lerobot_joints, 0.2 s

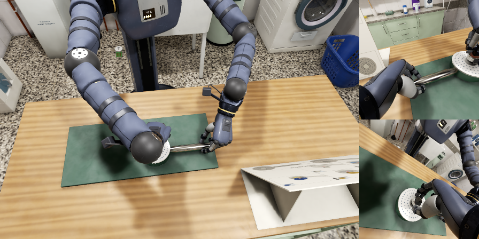R joints 91 24 -99 37 126 -111 -129, 591 -246 77, 0 1 -100, -82 57 0, 25, tips 15 27 125, 24 67 125, 6 68 125, -10 41 66, -21 40 59. L joints 68 11 -69 65 69 -49 35, 653 -89 27, -18 -46 -87, -93 36 0, 11, tips 15 -30 124, 15 -66 125, 6 -45 63, -10 -43 56, -22 -41 51. Torso joints 667. Camera 920 -353 747, -47 29 -84, 50 87 2
{"right_j1.pos": 91.3, "right_j2.pos": 24.3, "right_j3.pos": -98.7, "right_j4.pos": 37.2, "right_j5.pos": 125.5, "right_j6.pos": -110.6, "right_j7.pos": -128.7, "right_grip.pos": 26, "right_thumb_x.pos": 15.1, "right_thumb_y.pos": 27.0, "right_thumb_z.pos": 124.5, "right_index_x.pos": 23.8, "right_index_y.pos": 66.7, "right_index_z.pos": 125.5, "right_middle_x.pos": 6.4, "right_middle_y.pos": 68.0, "right_middle_z.pos": 125.2, "right_ring_x.pos": -10.2, "right_ring_y.pos": 40.6, "right_ring_z.pos": 65.8, "right_little_x.pos": -21.3, "right_little_y.pos": 39.6, "right_little_z.pos": 59.4, "left_j1.pos": 68.1, "left_j2.pos": 11.1, "left_j3.pos": -68.9, "left_j4.pos": 64.8, "left_j5.pos": 69.4, "left_j6.pos": -49.2, "left_j7.pos": 35.3, "left_grip.pos": 12, "left_thumb_x.pos": 14.7, "left_thumb_y.pos": -29.6, "left_thumb_z.pos": 124.2, "left_index_x.pos": 15.2, "left_index_y.pos": -66.2, "left_index_z.pos": 125.3, "left_middle_x.pos": 6.4, "left_middle_y.pos": -45.5, "left_middle_z.pos": 62.7, "left_ring_x.pos": -10.4, "left_ring_y.pos": -43.2, "left_ring_z.pos": 55.7, "left_little_x.pos": -21.8, "left_little_y.pos": -41.4, "left_little_z.pos": 51.3, "t1.pos": 666.8}

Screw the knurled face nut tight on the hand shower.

{"right_j1.pos": 90.9, "right_j2.pos": 27.5, "right_j3.pos": -97.0, "right_j4.pos": 41.1, "right_j5.pos": 127.1, "right_j6.pos": -106.4, "right_j7.pos": -120.7, "right_grip.pos": 9, "right_thumb_x.pos": 15.9, "right_thumb_y.pos": 36.7, "right_thumb_z.pos": 121.8, "right_index_x.pos": 22.7, "right_index_y.pos": 60.4, "right_index_z.pos": 124.4, "right_middle_x.pos": 6.1, "right_middle_y.pos": 63.7, "right_middle_z.pos": 123.5, "right_ring_x.pos": -10.2, "right_ring_y.pos": 40.6, "right_ring_z.pos": 62.8, "right_little_x.pos": -21.3, "right_little_y.pos": 39.5, "right_little_z.pos": 56.6, "left_j1.pos": 68.1, "left_j2.pos": 11.1, "left_j3.pos": -68.9, "left_j4.pos": 64.9, "left_j5.pos": 69.2, "left_j6.pos": -49.2, "left_j7.pos": 35.4, "left_grip.pos": 0, "left_thumb_x.pos": 16.7, "left_thumb_y.pos": -44.3, "left_thumb_z.pos": 119.4, "left_index_x.pos": 17.1, "left_index_y.pos": -51.0, "left_index_z.pos": 120.4, "left_middle_x.pos": 6.5, "left_middle_y.pos": -44.7, "left_middle_z.pos": 63.5, "left_ring_x.pos": -10.2, "left_ring_y.pos": -42.7, "left_ring_z.pos": 55.6, "left_little_x.pos": -21.1, "left_little_y.pos": -40.5, "left_little_z.pos": 52.0, "t1.pos": 666.9}
